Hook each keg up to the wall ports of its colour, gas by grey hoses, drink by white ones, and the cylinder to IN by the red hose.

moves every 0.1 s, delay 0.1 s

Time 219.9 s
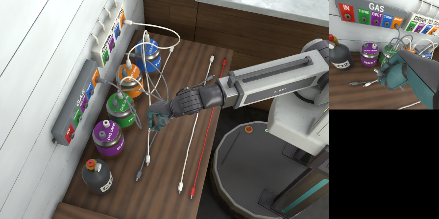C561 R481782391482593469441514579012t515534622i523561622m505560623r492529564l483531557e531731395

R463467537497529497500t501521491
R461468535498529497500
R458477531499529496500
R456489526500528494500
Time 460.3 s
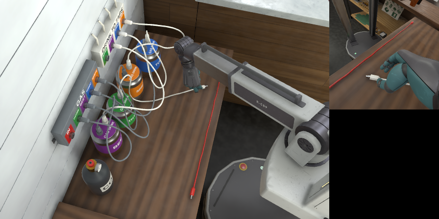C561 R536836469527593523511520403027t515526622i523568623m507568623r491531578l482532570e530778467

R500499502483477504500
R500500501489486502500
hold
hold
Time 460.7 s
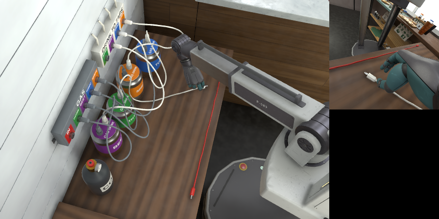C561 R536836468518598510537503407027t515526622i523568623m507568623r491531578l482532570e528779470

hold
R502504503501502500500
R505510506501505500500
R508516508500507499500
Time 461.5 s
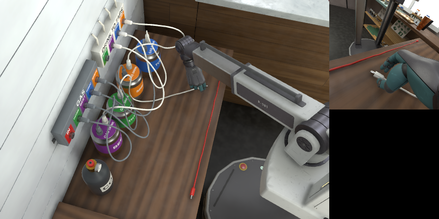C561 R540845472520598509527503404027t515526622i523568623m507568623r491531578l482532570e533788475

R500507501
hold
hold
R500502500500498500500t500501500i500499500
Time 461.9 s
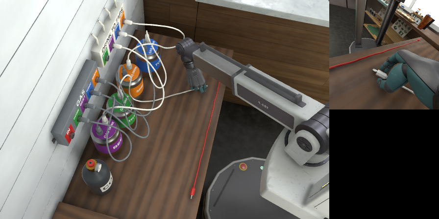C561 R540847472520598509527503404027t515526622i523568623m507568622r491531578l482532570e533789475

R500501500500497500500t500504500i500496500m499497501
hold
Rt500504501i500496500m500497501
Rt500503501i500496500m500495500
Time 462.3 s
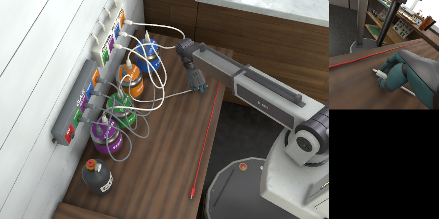C561 R540847472520598509529503404021t515530622i523565623m506566623r491531578l482532570e532789474

Rt500504500i500496499m500495500
Rt500505500i500496499m500495500
Rt500503500m500495500
Rt500500499i500503501m500497500
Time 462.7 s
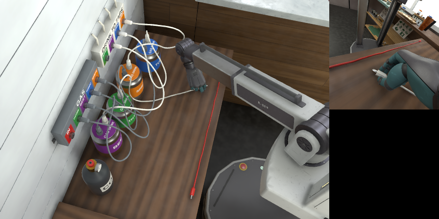C561 R540847472520598509529503404015t515532623i524561622m506562623r491531578l482532570e532789474

Rt501509496i499499500m500496498r500499499
Rt502518493i499494499m499492496r500499496l501500497
Rt502523490i499490497m499489494l502499496
Rt502520492i499490497m499488495r500499496
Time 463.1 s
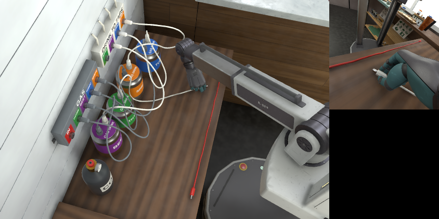C561 R540847472520598509529503404012t516535621i523562623m506562623r492531576l482532568e532789474

Rt502520492i498489497m499487495r500499496l501499496
Rr500499496l501499496
Rr500499496l501499496
Rr500499496l501500496
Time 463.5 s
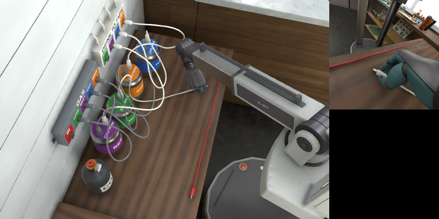C561 R540847472520598509529503404011t516535621i523562623m506561623r492530572l483530563e532789474

Rr500499496
Rr500499496
R499500500501500500500t501520492r500499496l500500498
R499496498504503500500
R498489495508507499500t501517494i499492498m500489495r500500496l500501499
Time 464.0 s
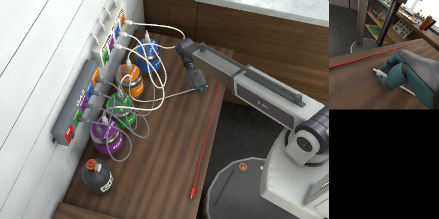C561 R540847472520597510529504404011t515535621i523562623m506561623r492528567l483530558e533788473

R496479489514512498500t500513495i500494498m500491496l500501499
R495472483519517497500
R495469479521520498500r500501498
R494468478520521499500t501515494m499490495r500501498
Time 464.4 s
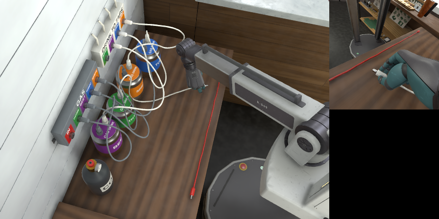C561 R539837467528592527510525404012t515535622i524561622m507561623r492528565l483531556e534775460

R494469478519522501500t501517493i499493498m499489495
R493469477519523503500t501519492i498492498m499488494
R492469477517524504500t502520492m499487494
R490469477516525505500
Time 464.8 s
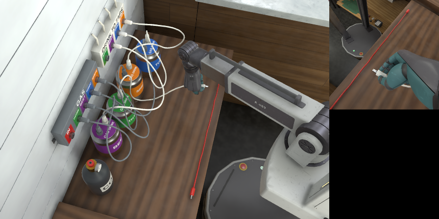C561 R536823457538583541479551417011t515535621i523561622m506561623r492529564l483531556e537761442

R488469478515525506500i499491498
R487469479514526507500
R486468481512526507500
R484468483511526508500
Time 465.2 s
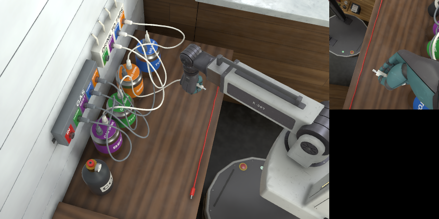C561 R532811449546577543451563440011t515536622i523561622m506561623r492529564l483531556e538752431

R483468485509527509500
R481468487508527510500
R480468490507527510500
R478469492507527511500
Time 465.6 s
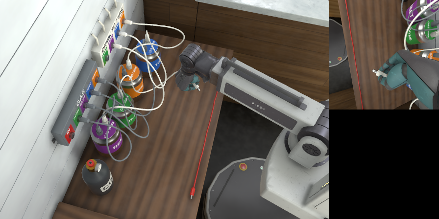C561 R524796441552578533423561478011t515535622i523560622m506561623r492529564l483531556e537737419

R477470495506527511500
R476471497504527512500
R475473500503528512500
R473474502503528512500
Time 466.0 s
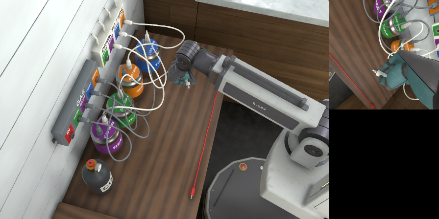C561 R515784439550584521414549512011t515535622i523560622m506561623r492529564l483531556e535730416

R471475504502527512500
R471477506501527512500
R469478508500527512500
R469481510500527512500t501519492
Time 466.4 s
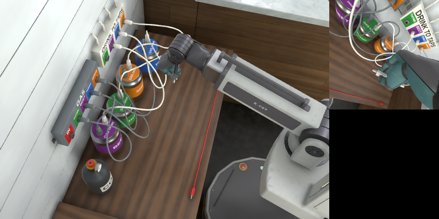C561 R502773440539592503421532552011t515535622i523560622m506561623r492529564l483531556e526720415

R467483512500528513500
R467486513499528512500
R466488513499527512500
R466491514499527512500
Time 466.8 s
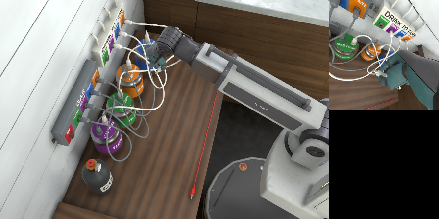C561 R489767443523597491440522577011t515535622i523560622m506561623r492529564l483531556e518716417

R466495515498528512500
R466499516498528511500
R467503515498528511500
R468507515499528511500
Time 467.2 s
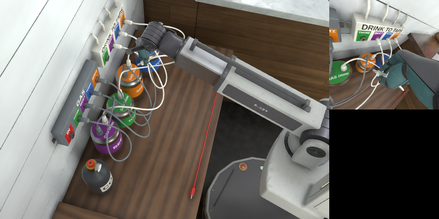C561 R472764450499599483477516596011t515535622i523560622m506561623r492529564l483531556e502715422

R471513513499528511500
R475516510499526510500
R483515507499520508500
R490511505500513505500m500486493
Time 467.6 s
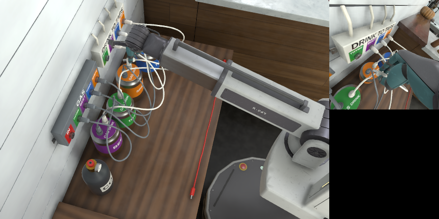C561 R459770455478597486513517598011t515535622i523560622m506561623r492529564l483531556e492721423

R496506502500507502500t500515494i499493498m500488494
Rt499512496i499495499m500489495
hold
Rt500513495m499490495
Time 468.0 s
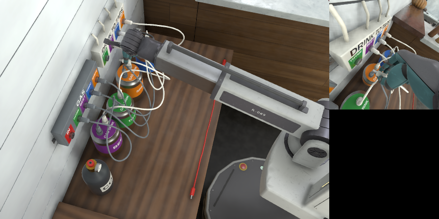C561 R458772455474596488522517596011t515535622i523560622m507561623r492529564l483531556e490722423

Ri499496499
hold
R500500502
hold
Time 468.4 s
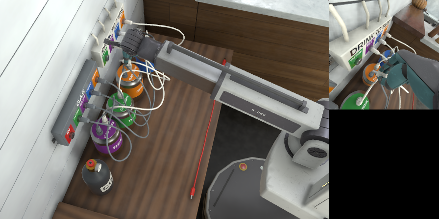C561 R458772455475596488521517596011t514534622i523560622m506561623r492529564l483531556e490722423

hold
R501500501
hold
hold
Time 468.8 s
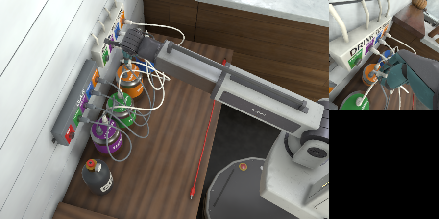C561 R458772456475596488521517596011t514534622i523560622m506561623r492529564l483531556e491722423

R492503504500503501500
R484506506500506501500
R479507507500508501500
R479506507501507501500
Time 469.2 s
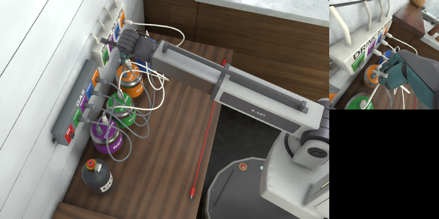C561 R452774458473596490528518594011t514534622i523560622m506561623r492529564l483531556e484724425

R484503506501504501500
R490501504
hold
hold
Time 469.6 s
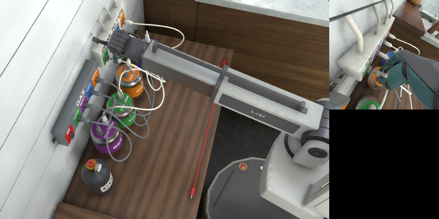C561 R447775459472596492531517593011t514534622i523560622m506561623r492529564l483531556e479725426

hold
R499500501500498501500
R498500502500497501500
R497500502t502514495
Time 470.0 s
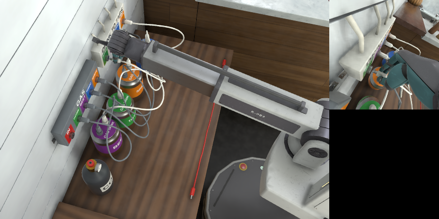C561 R447775459471595492530517594011t514534622i523560622m506561623r492529564l483531556e479725426

R496500502
R496500502
R496500502
Rt502515495i500496499m499490496
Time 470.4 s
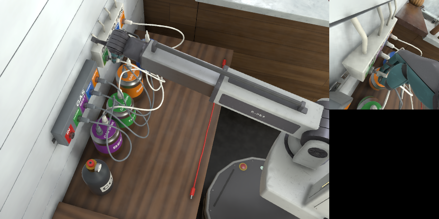C561 R446775459471595491529517594011t514534622i523560622m506561622r492529564l483531556e478725426

R497500502t503517494i500495499m499488495
Rt504519492i500494498m500487494
Rt504520492i499493498
Ri499494498
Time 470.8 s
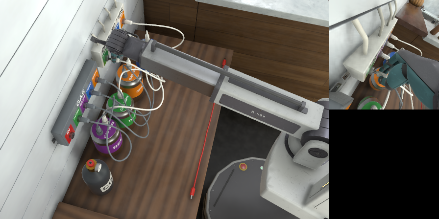C561 R445775460471595491529517594010t513535622i523559622m507561623r492529564l483531556e478725426

R502501500
R505500499500499501500
R505500499500497502500
R504498500501496503500t502514495i499497499m498490495
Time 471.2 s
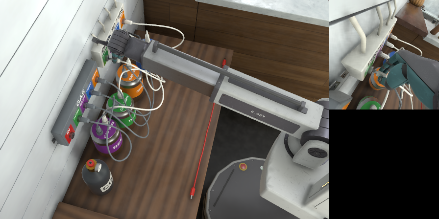C561 R447775459470595491527517595011t515535622i523560622m507561623r492529564l483531556e480725426

R502499501501497503500
hold
R500500501
hold
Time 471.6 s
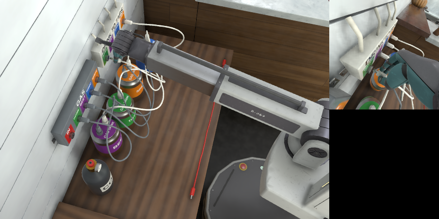C561 R447775459468594491524517596011t515535622i523561622m506560622r492529564l483531556e483725426

R500500500500499500500
R499499500500495500500
R498499501500492501500
R498499502
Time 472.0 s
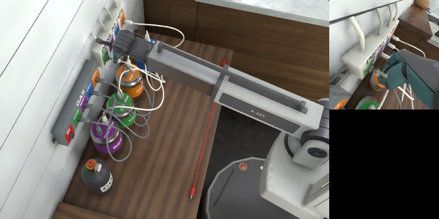C561 R447774459468594489518517597011t515535622i523561622m506560622r492529564l483531556e484725426

R496500502
R495500502
R496500502
R498500501
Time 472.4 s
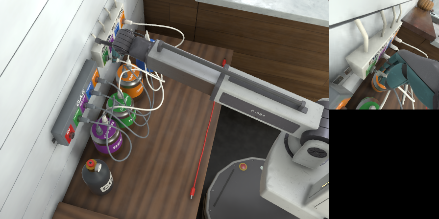C561 R445774459467594489516517597011t515535622i523561622m506560622r492529564l483531556e483725427

R499500501
Ri500495499
Rt501517493i500494498m500489495
R499500501t502520492i499492498m500487494
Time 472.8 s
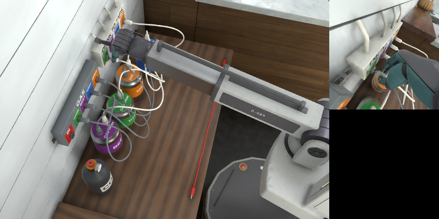C561 R445774459467594489516517597011t515535622i523560622m506560622r492529564l483531556e483725427

R497500501
R494499501500499499500
R492499502
R492500501
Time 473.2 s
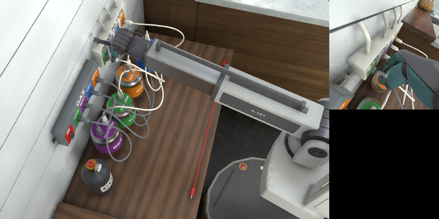C561 R444774460469594489516517597010t514535622i523560622m506560622r492529564l483531556e481725427

R493501501
hold
hold
R498503501t503515494i500495499m499490496
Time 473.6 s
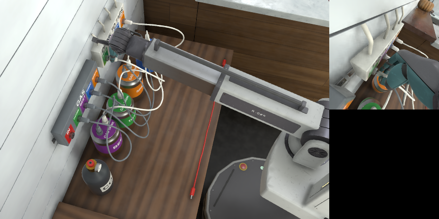C561 R443774460469594489516517597010t513535622i523560622m506560622r492529564l483531556e480725427

R500504501t501505499i500498500m500497499
R500504501t500499500i500501500m501500500r501500500
R502503500499501500500m500500499r500500501
R507504499499506499500i500501500m500501500r499500500
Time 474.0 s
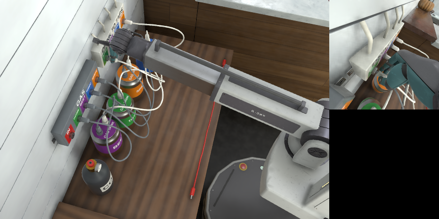C561 R444775460468594489516517597014t514533622i523561623m507562623r493529564l483531556e481725427

R512506498499510498500t500500499i500501500r499500500
R510505498500508498500t499498500i500504500m500503500
Rt499498499i500504499
Ri500502499
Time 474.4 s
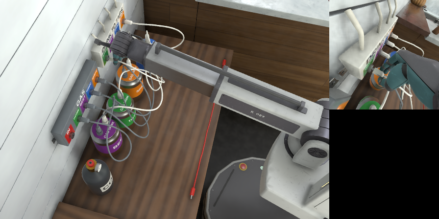C561 R447777459469595492526517595019t513531622i523564623m506564623r492529565l483531557e481727425

Rt500498500r500500502l500500502
Rt502502500i501502501m500499500r499502513l499501514
Rt502504500i501501501m500496500
Rt501505500i500500501
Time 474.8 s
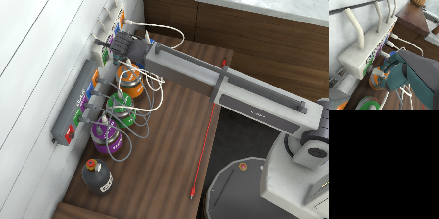C561 R447777459469595492526517595020t514531622i524566623m506564623r492530572l482531564e481727425

Rt501499500i500496500m500496500
Ri500495499m500496500
Ri500495499m500496500
Rm500496500
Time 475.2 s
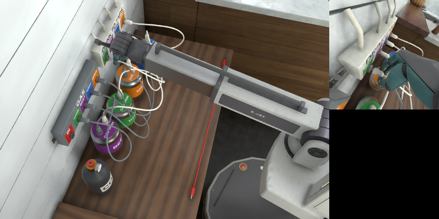C561 R447777459469595492526517595015t515530622i524562622m506558623r491531578l482532570e481727425

Rm500496500
Ri500504500m500496500
Ri500504501m500495500
Rm500495500
